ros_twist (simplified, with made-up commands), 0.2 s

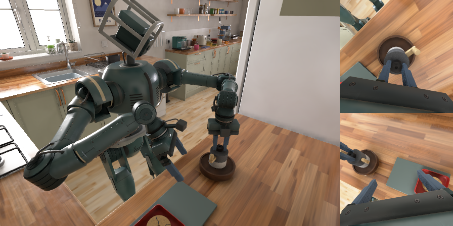R 458 -158 170, 45 30 -84, 55 -84 0, 110. L 480 66 118, 0 0 -100, 77 64 0, 29. Base. Camera 738 -527 596, -59 66 -47, 74 67 0

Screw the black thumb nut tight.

right_twist: {linear: {x: 0.000, y: 0.000, z: 0.000}, angular: {x: 0.00, y: 0.00, z: 0.00}}
right_gripper: {position: 0.110}
left_twist: {linear: {x: 0.000, y: 0.000, z: 0.000}, angular: {x: 0.00, y: 0.00, z: -0.01}}
left_gripper: {position: 0.039}
cmd_vel: {linear: {x: 0.000, y: 0.000}, angular: {z: 0.00}}
